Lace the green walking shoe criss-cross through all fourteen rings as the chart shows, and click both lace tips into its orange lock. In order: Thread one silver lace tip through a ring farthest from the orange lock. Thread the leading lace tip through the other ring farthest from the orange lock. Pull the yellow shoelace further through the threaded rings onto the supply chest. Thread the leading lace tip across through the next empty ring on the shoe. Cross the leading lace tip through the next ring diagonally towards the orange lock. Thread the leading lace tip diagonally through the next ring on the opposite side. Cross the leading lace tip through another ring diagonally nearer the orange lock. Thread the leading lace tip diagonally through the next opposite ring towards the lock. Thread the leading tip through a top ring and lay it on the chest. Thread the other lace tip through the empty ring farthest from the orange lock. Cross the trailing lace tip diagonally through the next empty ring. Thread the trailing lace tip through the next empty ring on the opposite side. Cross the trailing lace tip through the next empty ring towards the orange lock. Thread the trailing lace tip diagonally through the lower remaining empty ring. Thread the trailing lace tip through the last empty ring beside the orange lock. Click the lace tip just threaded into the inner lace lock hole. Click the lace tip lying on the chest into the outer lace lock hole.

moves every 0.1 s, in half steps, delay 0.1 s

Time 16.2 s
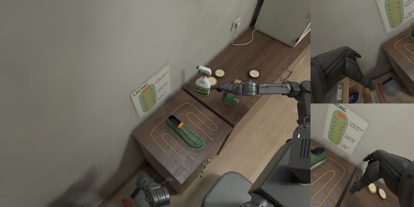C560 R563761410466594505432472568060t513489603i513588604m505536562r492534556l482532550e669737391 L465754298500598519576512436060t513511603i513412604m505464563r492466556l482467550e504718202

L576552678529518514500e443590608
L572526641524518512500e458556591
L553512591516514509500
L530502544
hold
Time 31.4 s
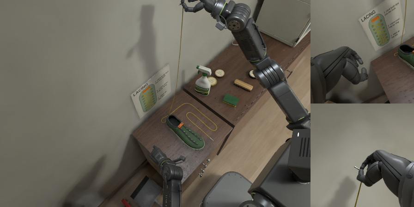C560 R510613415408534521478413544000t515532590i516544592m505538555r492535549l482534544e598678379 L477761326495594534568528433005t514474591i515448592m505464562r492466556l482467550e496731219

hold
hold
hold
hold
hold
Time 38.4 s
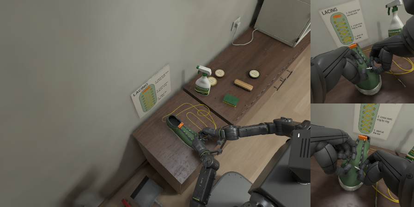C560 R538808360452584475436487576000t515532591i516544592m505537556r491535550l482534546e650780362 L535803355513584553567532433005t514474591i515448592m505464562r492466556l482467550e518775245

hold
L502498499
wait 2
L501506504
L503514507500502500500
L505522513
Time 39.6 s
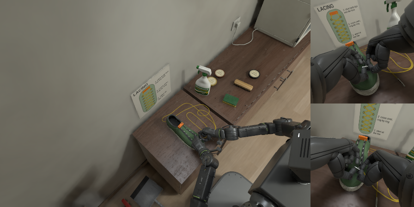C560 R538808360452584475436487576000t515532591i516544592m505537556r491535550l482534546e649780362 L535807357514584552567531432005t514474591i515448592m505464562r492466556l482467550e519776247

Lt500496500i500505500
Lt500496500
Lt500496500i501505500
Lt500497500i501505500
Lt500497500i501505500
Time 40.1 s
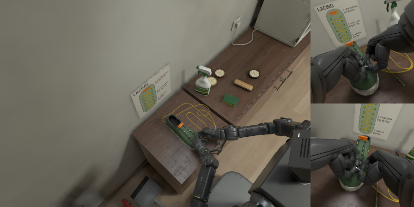C560 R538808360452584475436487576000t515532591i516544592m505537556r491535550l482534546e649780362 L535808357514584552567531432000t514469591i516455592m505464562r492466556l482467550e519776247

Ri501498499 Lt500496500
Rt500501500i500499500 Lt500499499i500501499r500500499
Rt500499500i500501500 Lt501499498i500501498m500500498r500500498l500500498
Rt500498500 Lt501497498i501504498m500500497r500500497
Rt500497500i500502500 Ll500500498
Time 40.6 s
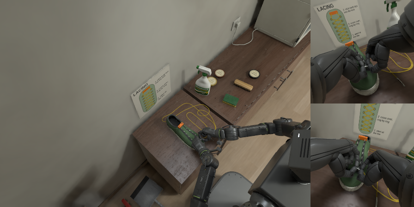C560 R538808360452584475436487576000t515532591i516545592m505537557r491535550l482534546e649780362 L535808357514584552567531432000t515468590i516456592m505464561r492466554l482467549e519776247

Rt500497500i499503500 Li500503499m500500497r500500498l500500498
Rt500495500i499507500m500500501r500500501l500500501
Rt500497500m500499503r500499502 Li500503498r499499498l500499499
Rm500500504r500498503l500500502
Rm500500504
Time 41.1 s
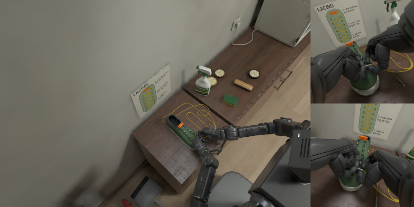C560 R538808360452584475436487576004t515527591i515551592m505536559r491534552l482534547e649780362 L535808357514584552567531432000t515468591i516457592m505464558r491466551l482466547e519776247

R502496499t499500500m500500502r500499502
R507488502m500500502r500500502l500500501 L501498497495500504500
R513480506497500503500l500500501 L499496498490502508500e486490514
R514478508494500507500 L499494498482504515500
R514480509491500510500 L497494497478506520500
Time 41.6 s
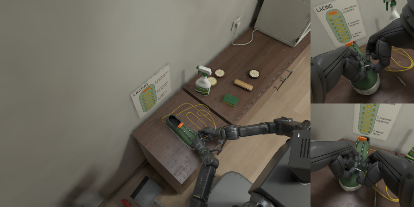C560 R540806360451583474437487576005t514527591i515552592m505536562r491533555l482534548e651779363 L535807357511587548565530430000t515468591i516457592m505464558r491466551l482466547e518775249

R512484508489500511500l500499501 L497494497472506522500
R511486506487500511500 L497492497471506524500
R511488506485500512500 L497492497470506522500
R511488506486500514500l501500501 L497490499470504522500
R511488506488500513500l501500501 L500490500468504521500e488482552
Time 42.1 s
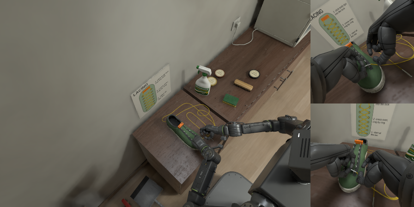C560 R541803362445576467438488577005t514527591i515552592m505536562r491533555l482533549e656778364 L534806356498595530558526422000t515468591i516457592m505464558r491466551l482466547e515772256

R509490505489500511500 L500490500469502521500
R505492502492500507500 L496488500475502518500
L492486497480502514500
L492488497
hold
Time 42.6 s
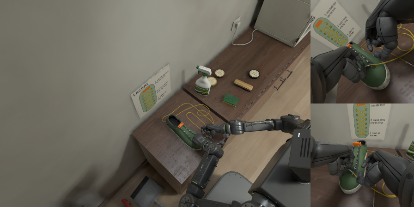C560 R542802363441572463438489578005t514527591i515552592m505536562r491533555l482533550e658777365 L532804356487598514554519418000t515468591i516457592m505464558r491466551l482466547e513770264

hold
hold
hold
R502492499 L501496497
R501484497 L502492495500498500500
R499474498504500500500 L500488494
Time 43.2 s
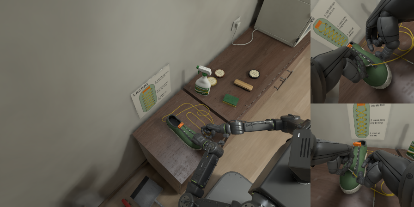C560 R542801363441572463438489578005t514527591i515552592m505536562r491533555l482533550e658777365 L532804356486598513553519418000t515468591i516457592m505464558r491466551l482466547e513769264

R497468497508500503500 L497484493e487488501
R495472498513500506500 L498482494500500500500e462458513
R495482498517500506500 L494482491e442430523
R492490497520500507500 L491484488501498497500e446434517
R492494497522502506500 L487486488502496493500e461454500
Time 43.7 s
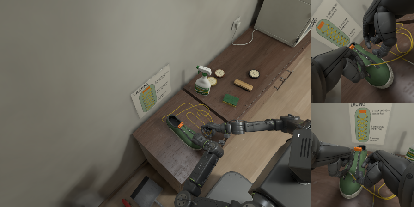C560 R541796363439573470439480576005t514527591i515552592m505536562r491533555l482533550e658777364 L531801354486598514554519418000t515468591i516457592m505464558r491466551l482466547e506761266

R490496497522502506500 L487488488506494483500
R492496497522502506500 L487490490510490477500
R492496497523502508500 L487494490512488471500
R492496497523500508500 L487496490514486469500
R490496497523500508500e493510483 L488496492515486466500
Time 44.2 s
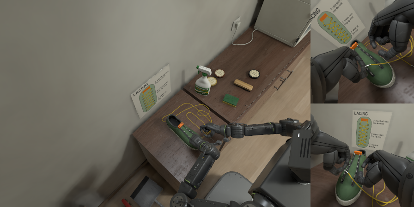C560 R539796363435574482441466573005t514527591i515552592m505536562r491533555l482533550e657780359 L529799353500598519562515423000t515468591i516457592m505464558r491466551l482466547e504759261

R492496497522500506500e493510483 L487496490517484466500
R492496497522502506500 L487496490517484467500
R492496497520502507500 L487496490515484468500
R495498498515502505500 L488496492513488473500
R497498497510500505500 L491498495511490479500
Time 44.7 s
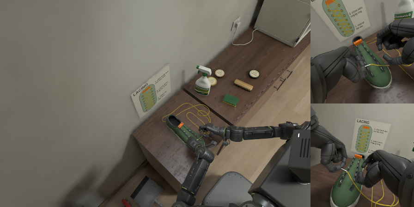C560 R537795363432573492443454568005t514527591i515552592m505536562r491533555l482533550e656782356 L527799352518594529572508431000t515468591i516457592m505464558r491466551l482466547e503760254

L494498496508494486500
hold
hold
hold
hold
R492500484502498499500
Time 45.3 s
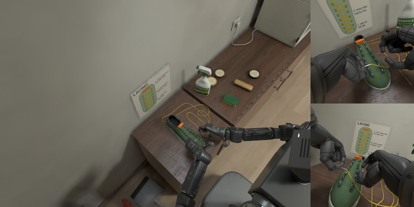C560 R537795363431572494443451566005t514527591i515552592m505536562r491533555l482533550e656783355 L526798351525591534574504433000t515468591i516457592m505464558r491466551l482466547e503760251

R481500469 Li500504497
R469504454502496499500e466514483
R463508450503494501500
R466514462
R472518477
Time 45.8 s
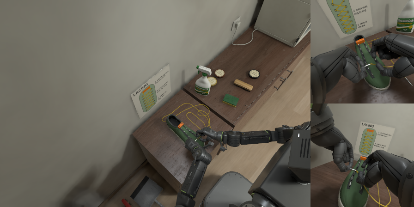C560 R532796356431572494442450564005t514527591i515552592m505536562r491533555l482533550e651785352 L526798351525591533574504433000t515468591i516457592m505464558r491466551l482466547e503760251

R483514489
R491508495
hold
Rt500503500i500497500
Rt500505500i500495500
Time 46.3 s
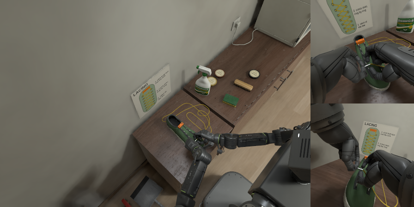C560 R529799354431572493441450564004t514527591i515552592m505536562r491533555l482533550e648787349 L526798351525591534574504433000t515468591i516457592m505464558r491466551l482466547e503760251

Ri501495500
Rt500504500i501494500
Rt500503500i501494499
Rt500503500
Rt500499499i500499499 Lt500498499i501503498
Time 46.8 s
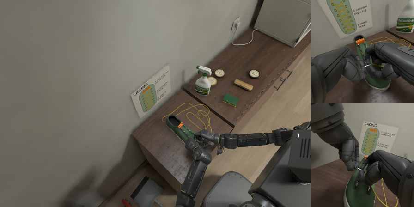C560 R529799354431572493441450564000t514532591i516544592m505536562r491533555l482533550e647787349 L526798351525591533574504433000t515468591i516457592m505464558r491466551l482466547e503760251

Rt501502498i501496498m500500499l500500499 Lt500499500i500501500
Rt501504497i501495497m500500497r500500498l500500498 Lt500501500i500499500
hold
Rt500503499i500496498m500500497r500500497l501500498 Lt500502500i499497500
Ri500497498m500500497l500500498 Lt500503500i499497500
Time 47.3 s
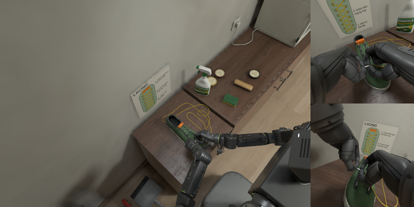C560 R529799354431572493441450564000t514532590i516544592m506536559r491533553l482533548e648787349 L526798351525591534574504433000t514469591i516456592m505464558r491466551l482466547e503760251

Lt500506500i499493500m500500501r500500501
Rr500501499 Lt500504500i499494500m500500502r500500502l500500501
Rr500501499 Lt500501500m500501503r500501502
Lm500500502r500501502l500500501
L501498497m500500502r500500502l500500501
L496490491503500501500r500500502l500500501
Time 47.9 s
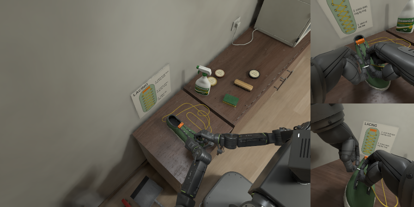C560 R529799354431572493441450564000t514532590i516544592m506536557r492534551l482533547e648787349 L526798351525591534574504433004t514473591i515448592m505464560r491466553l482466548e503760251

R503498501499500498500 L492482484503500503500m500500502l500500501
R506498504495500498500 L499484486510502509500
R510498509487500494500 L510494494516506513500
R516496519475500491500 L520504501519508516500m500499500e511514485
R521494526465500488500 L526506505522508517500e515518488
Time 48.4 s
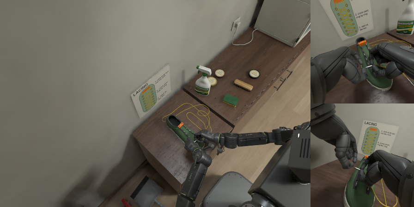C560 R529798355433573490440454566000t514532590i516544592m506536557r492534551l482533547e648785352 L526796350521590538573512432004t514473591i515448592m506464562r491467555l481466549e504761247

R525494531458500486500 L526508507522508517500
R530494533456498485500 L528510506522506517500
R545500545460498486500 L526508505523506519500
R566508558465498488500 L526508505523506519500
R586518572 L528508506524508518500
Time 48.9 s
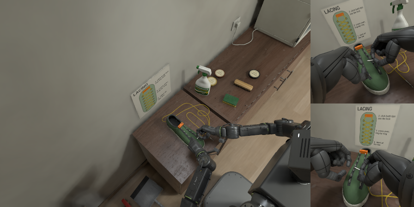C560 R535798361439573471437477574000t514532590i516544592m506536557r492534551l482533547e651780363 L530798351513586549568529432004t514473591i515448592m506463562r491467555l481466549e507765245

R599526582488500496500e592428554 L528510506522508517500
R602532580 L524510506521506515500
R593534573 L519508503518506512500
R556530538 L511504502512504508500
R514522503 L506502500
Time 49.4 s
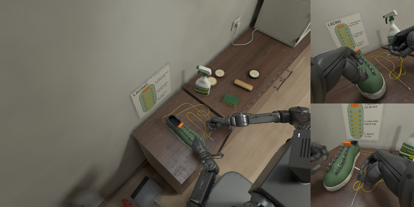C560 R555804377441572463436487576000t514532590i516544592m506536557r492534551l482533547e671765373 L535800353506578562559547435004t514473591i515448592m506463562r491467555l481466549e513771243

R485516478
R472512466
R468508463
R468508463
R469508465
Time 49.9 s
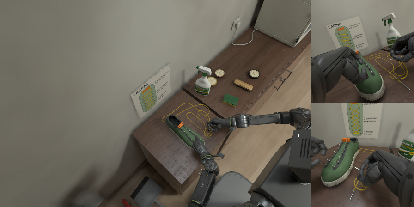C560 R552807373441572463436486576000t514532590i516544592m506536557r492534551l482533547e667771369 L535800353506577563558549435004t514473591i515448592m506463562r491467555l481466549e513771242

R469508465
R467508466
R467508466
R470506467
R473506470
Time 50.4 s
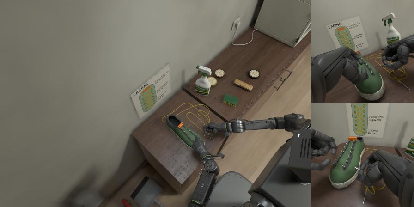C560 R546809367441572463436487576000t514532590i516544592m506536557r492534551l482533547e662776365 L535800353506577563559549435004t514473591i515448592m506463562r491467555l481466549e513771243

R482504477
R490502487
hold
hold
hold
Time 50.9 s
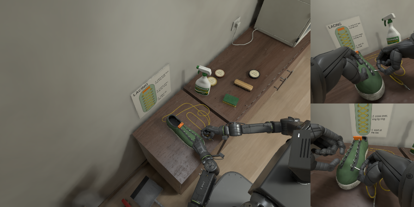C560 R542810363441572464436486576000t514532590i516544592m506536557r492534551l482533547e658779362 L535800353506577563559549435004t514473591i515448592m506463562r491467555l481466549e513771242

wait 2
R499498498503500497500 L500502500497498499500
R499496498504500494500 L500504500494498496500
R499496496506500493500e490498508 L501508502490496491500
R498496494506500493500 L500510504487496488500
R492496490 L500512504485494484500
R486492486503500497500 L500512504483494485500
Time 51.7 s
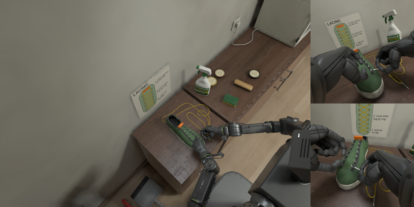C560 R541810363444575466436487576000t514532590i516544592m506536557r492534551l482533547e656779363 L535801354508580559562542434004t514473591i515448592m506463562r491466555l481466549e513771245

R482490481 L500510504486494486500e491492521
R481490479 L500508504489496489500
R487494484
hold
L501500497497500499500
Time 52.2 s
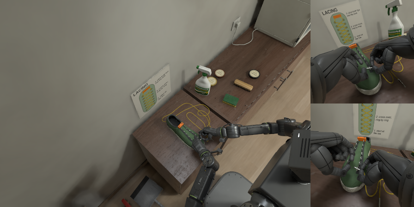C560 R538808360445576466436487575000t514532590i516544592m506536557r492534551l482533547e653780361 L535804355513584553567532433004t514473591i515448592m506463562r491466555l481466549e512770248

hold
hold
hold
L501506504
L504514509499498503500
L505522513
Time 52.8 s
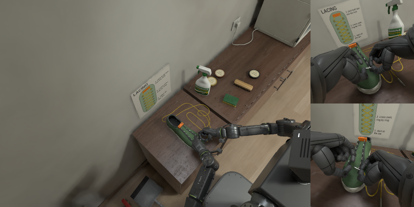C560 R538808359445576466436487575000t514532590i516544592m506536557r492534551l482533547e653780361 L535804355513584552567531433004t514473591i515448592m506463562r491466555l481466549e512770248

L506522515
L504516509
hold
hold
L502500499t500497500i500504500l501501501
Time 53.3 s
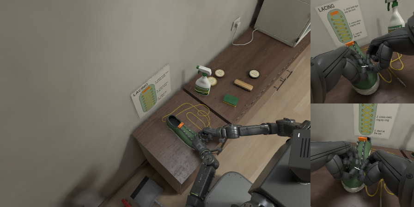C560 R538808359445576466436487575000t514532590i516544592m506536557r492534551l482533547e653780361 L535808357512585552568531433004t514473591i515448592m506463562r491467555l481466549e514772250

Lt500495500i501506500
hold
Lt500496499i501506499
Lt500499499i500505499
Lt500499498i500502498
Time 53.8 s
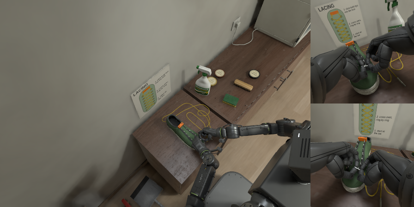C560 R538808359445576466436487575000t514532590i516544592m506536557r492534551l482533547e653780361 L535808357512585552568531433000t514468591i516455592m506463562r491467555l482467550e514772250

Lt501497497i501503497m500500497r500500498l500500498
Rt500501499i500500499m500500501r500500501 Lt501497498
Rt500497500i499504500m500499503r500500502l501500501 Lt501496499i501504499r500500497
Rt500495500i499507500r500500504l500500501 Li500503499m500500497l501500498
Ri499507500m500499503l500500501 Lr500500498
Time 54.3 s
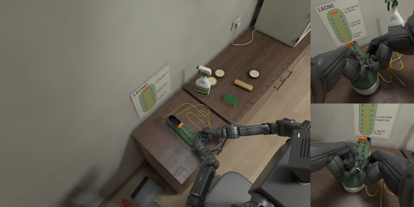C560 R538808359445576466436487575000t514532590i516545591m506536558r492534552l482533547e653780361 L535808357512585552568531433000t515468590i516456591m506463559r491467553l482467548e514772250

Rm500500502r500500502l500500501 Lt500496498i500503498m500500497r500500498l501499498
Rr500500501l500500501 Lm500500497r500500498l500500498
Rl500500501
R502496499m500501501l500500501 Lr500499498l500500498
R508488503 L501498497495502504500
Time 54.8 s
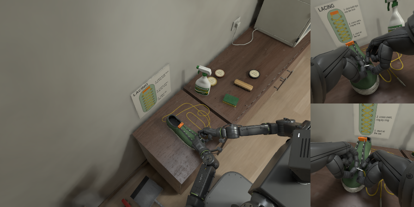C560 R538808359445576466436487575004t514527590i515552592m506535561r492534555l482533549e653780361 L535808357512585552568531433000t515468590i516456591m506463555r492467550l482467545e514772250

R514480508499500503500l501500501 L501496497490504508500
R516480509494500507500 L499494498484504513500
R516482509491500510500 L497492499477506518500
R514486508487500511500 L497492499474506521500r500499499l500499500
R512486508488500513500 L497492499470506522500e480478542
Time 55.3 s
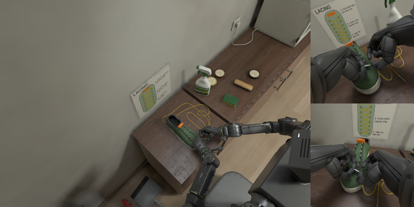C560 R540805361442573464436487576004t514527590i515552592m506536562r492534555l482533550e656779363 L535807357507590543563530429000t515468590i516456591m506463555r492466549l482466544e512770254

R511488506486500514500 L497490499470506522500
R509488507486500514500 L499490498468506523500
R509490507487500511500 L499490498468504521500
R509492505489500511500 L499490498469504521500
R508494503 L496488500474504517500
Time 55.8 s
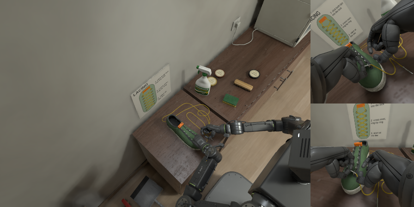C560 R542803362436564458437488577004t514527590i515552592m506536562r492534555l482533550e660777364 L534806356493597524556523421000t515468590i516456591m506463555r492465548l482466544e510766263

L491486499481502512500
L493488498488502507500
L495492498
hold
hold
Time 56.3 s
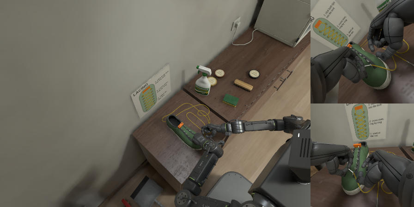C560 R543802363435562456438488577004t514527590i515552592m506536562r492534555l482533550e661777364 L532804356487598513553518417000t514468590i516456591m506463555r492465548l482466544e509764267

hold
L499496498
L497494497500498500500
L497490497
L497490497
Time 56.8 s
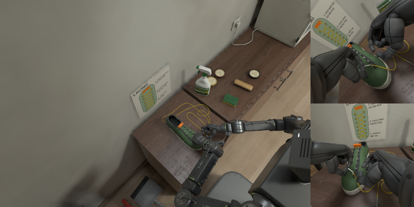C560 R543802363435562456438488577004t514527590i515552592m506536562r492534555l482533550e661777364 L532804356487598513554518418000t514468590i516456591m506463555r492465548l482466544e509764267

hold
hold
hold
hold
R501488497 L497496497499498498500e491486506
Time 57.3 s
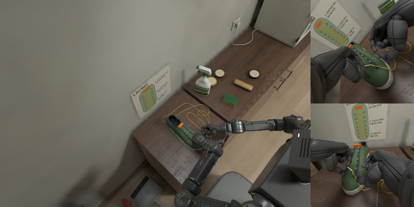C560 R543802363435562456438488577004t514527590i515552592m506536562r492534555l482533550e661777364 L532803356487598513554518418000t514468590i516456591m506463555r492465548l482466544e508764267

R499476498 L493494494e485480506
R497468497507502502500 L491488493e484478504
R495468498515502500500 L489486494501498497500
R492474497522504500500 L491486493505496491500
R491484495526504501500 L492490490509494484500
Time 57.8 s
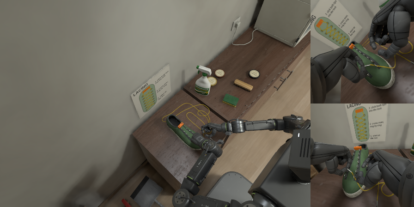C560 R542798363434563459438486577004t514527590i515552592m506536562r492534555l482533550e661777364 L530802355487598512555517418000t514468590i516456591m506463555r492465548l482466544e506761267

R489490494529504502500 L491492488512490476500
R490492495530504501500 L491494488515488473500
R490492495530504501500 L491494488518488469500
R490494495530506501500e485516478 L491494488518488469500
R490494495530506501500e485516478 L491494488517488467500
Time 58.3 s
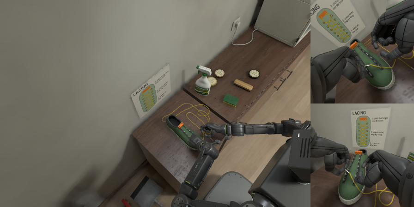C560 R540796363433570473440471575004t514527590i515552592m506536562r492534555l482533550e658780359 L529800354502598520563514423000t514468590i516456591m506463555r492465548l482466544e505761261

R490494495530504501500e484516476 L493494488517488467500
R491494495528504500500e485516474 L491494488517488467500
R491494495528504500500e486514475 L493494488518488469500
R491494495522504502500 L494496490515490473500
R494496496518502502500 L496498491513492478500
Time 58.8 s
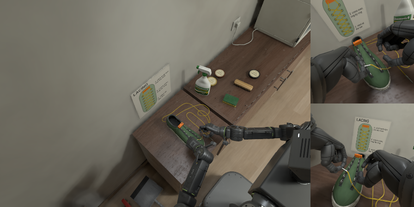C560 R537795363433573492443455568004t514527590i515552592m506536562r492534555l482533550e655784353 L528799352523592533572507431000t514468590i516456591m506463555r492465548l482466544e505762250

L498498494
hold
hold
hold
hold
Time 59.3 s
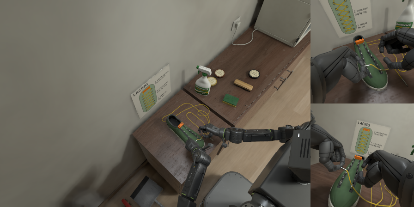C560 R537795363432573496443451566004t514527590i515552592m506536562r492534555l482533550e655784352 L527798351529588538574504433000t514468590i516456591m506463555r492465548l482466544e505762248

hold
R493500483502502499500
R483500468503502497500
R474504454505502496500
R466510451505500496500
R468516463
R474520478
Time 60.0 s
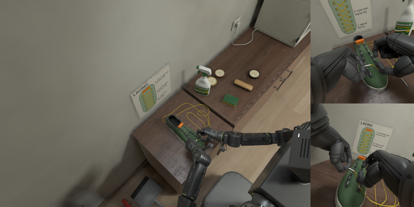C560 R532796356434575499443451565004t514527590i515552592m506536562r492534555l482533550e649788346 L527798351529588538574504433000t514468590i516456591m506463555r492465548l482466544e505762248

R484516491502500499500
hold
hold
Rt500502500i500497500
Rt500505500i500495500
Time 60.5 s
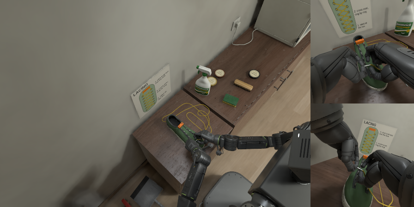C560 R529799355434575499442450565004t514527590i515552592m506536562r492534555l482533550e646788344 L527798351529588538574504433000t514468590i516456591m506463555r492465548l482466544e505762248

hold
Ri500495500
Rt500503500i500495500
Rt501500500i501495500
Rt500500499i500499499
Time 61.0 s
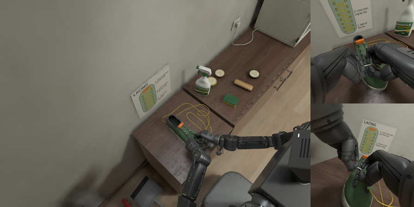C560 R529799355434575499442450565000t514532591i516545592m506536562r492534555l482533550e646788344 L527798351529588538574504433000t514468590i516456591m506463555r492465548l482466544e505762248

Rt501503498i501496498m500500499r500500499
Rt501505497i501495497m500500497r500500497l500500498 Li501503499
Lt500499500i500501500
Rm500500497 Lt500501500i500499500
Rm500500497r500500498l501500498 Lt500502500
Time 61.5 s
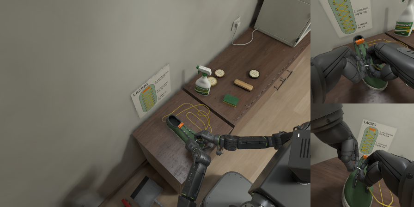C560 R529799355434575499442450565000t515532590i516544592m506536559r492534553l482533548e646788344 L527798351529588538574504433000t514468590i516456592m506463555r492465548l482466544e505762248

Rr500500498 Lt500502500i500498500
Rt500504499i500497498m500500497r500500498l500500498 Lt500503500i499497500
Rt500503499i500498499m500501498r500501498 Lt500504500i499493500m500500503r500500502l500501503
Rl500501499 Lm500500505r500500503
Lm500500505r500501503
